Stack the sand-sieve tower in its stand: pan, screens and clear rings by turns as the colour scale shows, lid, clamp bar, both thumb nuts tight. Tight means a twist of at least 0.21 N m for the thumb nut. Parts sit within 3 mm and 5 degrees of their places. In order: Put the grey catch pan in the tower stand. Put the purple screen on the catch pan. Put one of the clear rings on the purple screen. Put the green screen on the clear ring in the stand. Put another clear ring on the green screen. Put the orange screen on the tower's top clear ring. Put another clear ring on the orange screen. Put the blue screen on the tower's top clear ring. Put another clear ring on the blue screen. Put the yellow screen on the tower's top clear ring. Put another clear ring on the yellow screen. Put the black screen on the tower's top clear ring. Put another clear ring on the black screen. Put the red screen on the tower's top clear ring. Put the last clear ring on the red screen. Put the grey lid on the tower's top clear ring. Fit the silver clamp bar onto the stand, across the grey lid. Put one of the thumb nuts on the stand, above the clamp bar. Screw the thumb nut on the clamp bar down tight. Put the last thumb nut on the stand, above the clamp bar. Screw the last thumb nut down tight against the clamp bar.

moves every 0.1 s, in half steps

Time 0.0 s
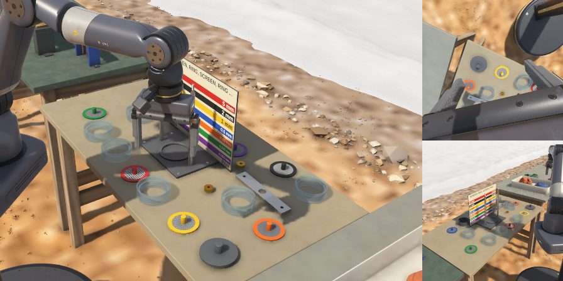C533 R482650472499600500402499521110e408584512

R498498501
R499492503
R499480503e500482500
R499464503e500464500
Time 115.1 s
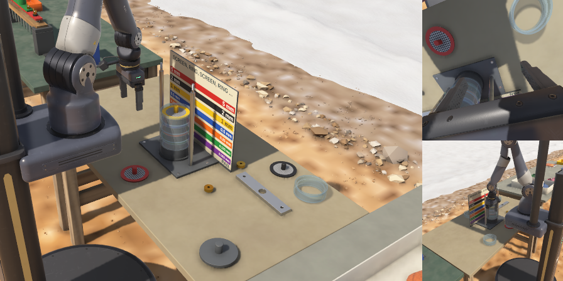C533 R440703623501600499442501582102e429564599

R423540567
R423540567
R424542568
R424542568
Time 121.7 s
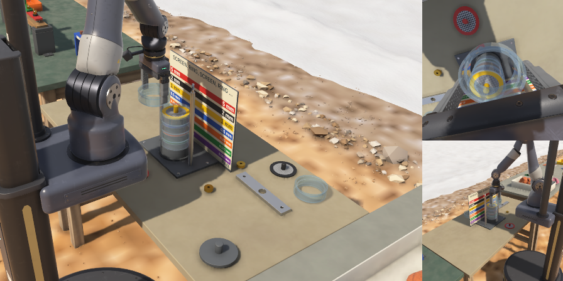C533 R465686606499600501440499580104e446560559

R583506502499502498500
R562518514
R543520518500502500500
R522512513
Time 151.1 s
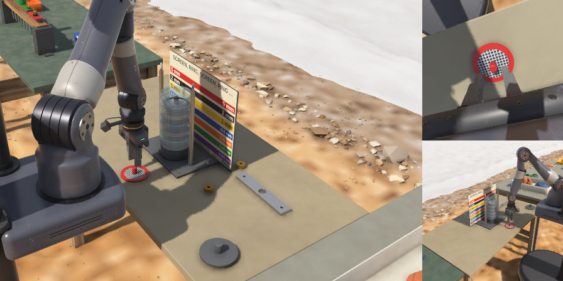C533 R449732577500600500442500581034e445591560

R499508498
R499518498
R500528500
R500534500
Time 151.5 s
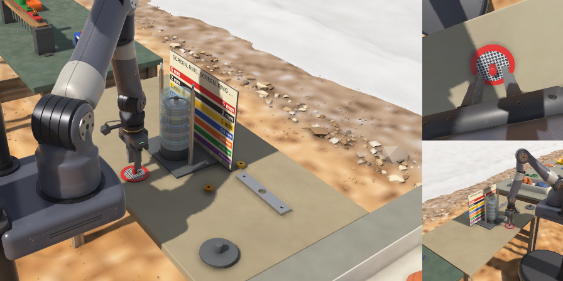C533 R449736577500600500442500581034e445594563

R501532497
R501524497
R501514497
R501506497
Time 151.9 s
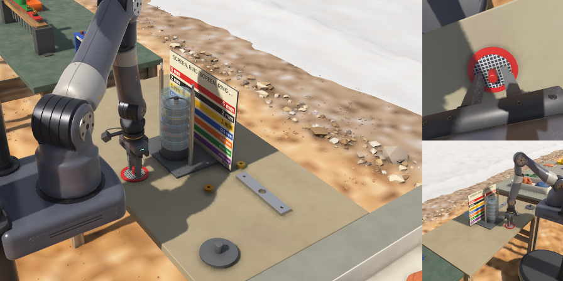C533 R449742577500600500442500581034e446599566

hold
hold
R500498500502500499473
hold
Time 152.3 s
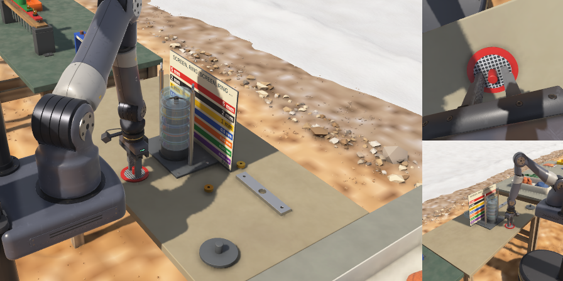C533 R449742578500600501442500581028e446599566

hold
hold
hold
hold
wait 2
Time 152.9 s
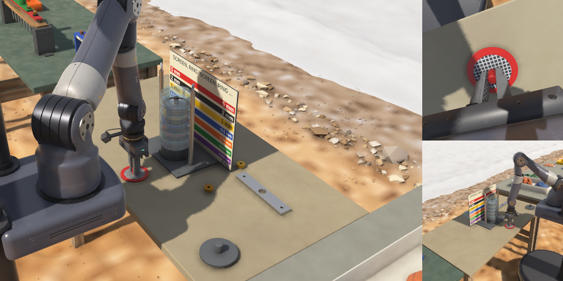C533 R449742578500600501442500581015e446599566

R502474499
R503446501
R505422501
R509410507
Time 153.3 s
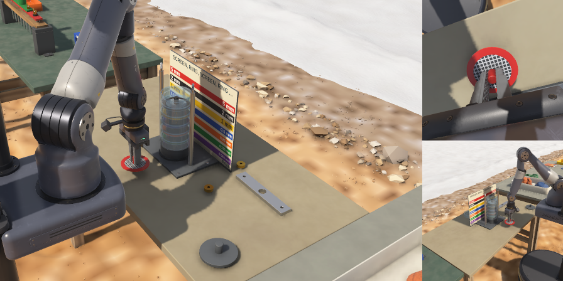C533 R450729578500600501442499581015e445590560

R512402509498500501500
R514400512
R515400514
R515400514
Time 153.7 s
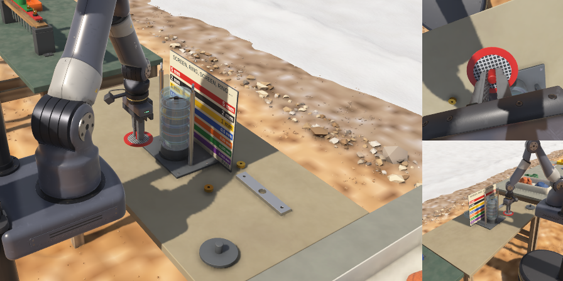C533 R453708582500600500442500581015e442575546

R518400515
R519400517
R521402520
R526406524
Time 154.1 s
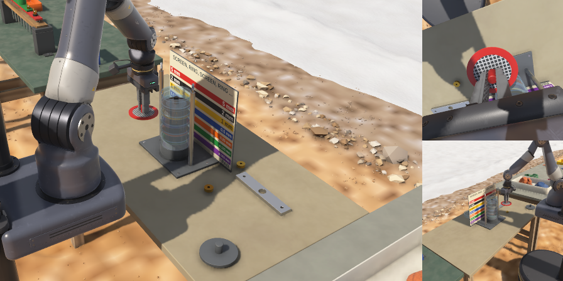C533 R457686586500600500442500581015e439566533

R536420532500498500500
R546436542
R559462556
R566486563
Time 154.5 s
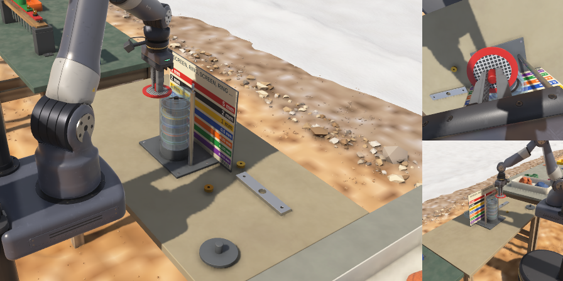C533 R468675597500600500441500581015e441566532

R564506560
R556514551
R542516540
R532512530
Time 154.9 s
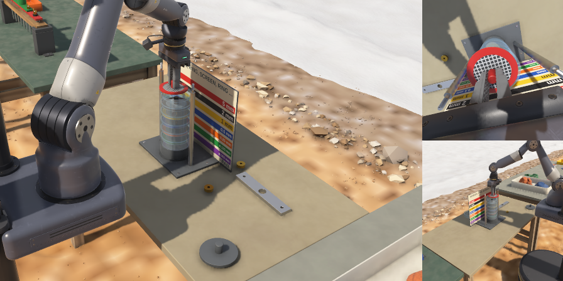C533 R479678607500600500441500581015e448574542

R518506515
hold
hold
hold
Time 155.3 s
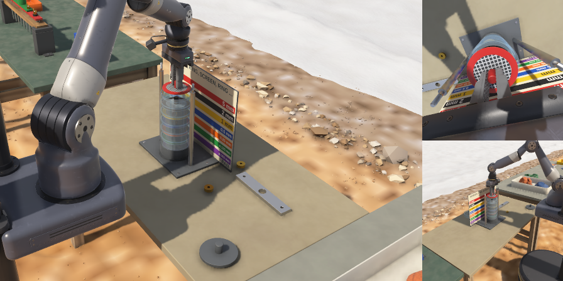C533 R481678609500600500441500581015e449575543

hold
R497504499
R497510502
R498518501
R499524498
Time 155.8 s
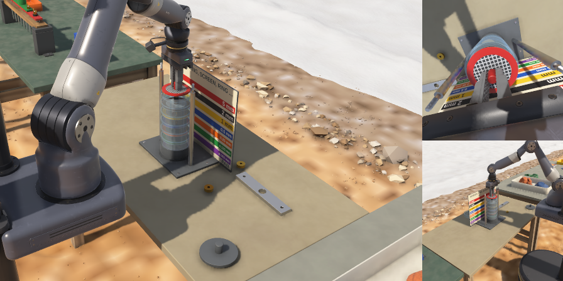C533 R480681610500600500441500581015e450576545

R500524496
R501516497
R501508497
hold
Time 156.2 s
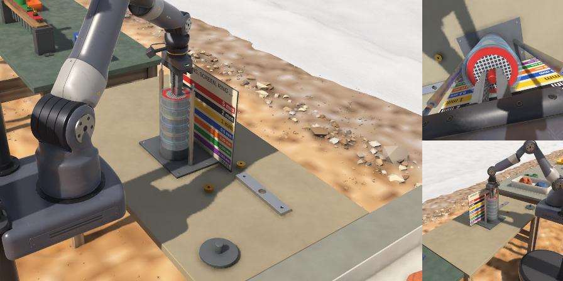C533 R480685609500600500441500581015e450578546

hold
hold
R499498498500500500512
hold
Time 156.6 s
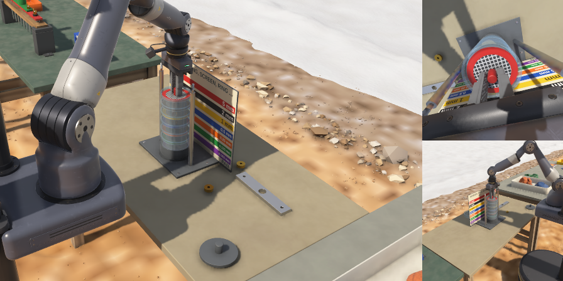C533 R480685610500600500441500581024e450578546

hold
hold
R496488493
R488468488
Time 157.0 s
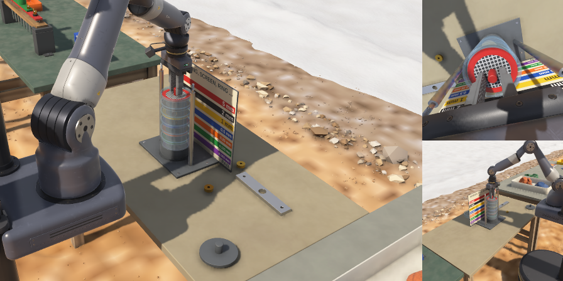C533 R480683609500600500441500581027e450578546

R485446486500500500540
R485428486500500500540
R493424492500500500540
R505430501500500500540
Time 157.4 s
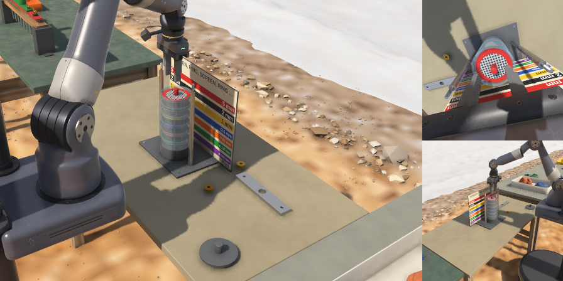C533 R477669607500600500441500581050e446571539

R515442505500500500540
R516454507500500500540
R512470505500500500540
R505486501500500500538
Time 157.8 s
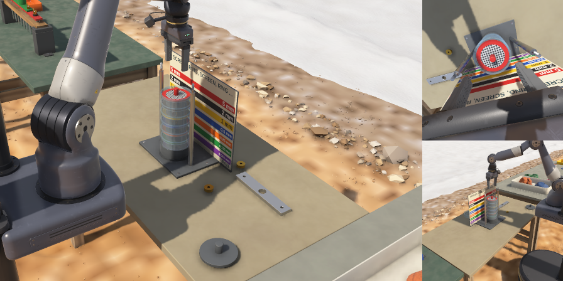C533 R480660609500600500441500581086e446570538

hold
hold
hold
B503502500
